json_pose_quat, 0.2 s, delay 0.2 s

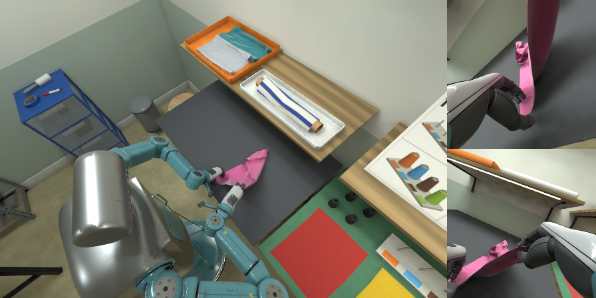R 436 -49 170, 38 42 -82, 91 0 42, 0, tips 14 51 120, 22 53 124, 4 58 126. L 411 93 25, -1 0 -100, -96 -26 1, 41, tips 15 -19 124, 21 -75 125, 4 -75 126. Base. Camera 299 -342 1073, 20 47 -86, 80 -59 -13
{"right": {"position": [0.436, -0.049, 0.170], "rotation": [0.001, 0.639, 0.709, 0.299], "gripper": 0.000, "thumb": [0.014, 0.051, 0.120], "index": [0.022, 0.053, 0.124], "middle": [0.004, 0.058, 0.126]}, "left": {"position": [0.411, 0.093, 0.025], "rotation": [0.003, 0.795, -0.607, -0.005], "gripper": 0.041, "thumb": [0.015, -0.019, 0.124], "index": [0.021, -0.075, 0.125], "middle": [0.004, -0.075, 0.126]}, "base": [0.000, 0.000, 0.000]}

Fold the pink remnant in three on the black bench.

{"right": {"rotation": [0.001, 0.640, 0.708, 0.298], "thumb": [0.019, 0.070, 0.109], "index": [0.019, 0.035, 0.116], "middle": [0.005, 0.046, 0.120]}, "left": {"position": [0.405, 0.091, 0.024], "rotation": [0.003, 0.798, -0.603, -0.005]}}
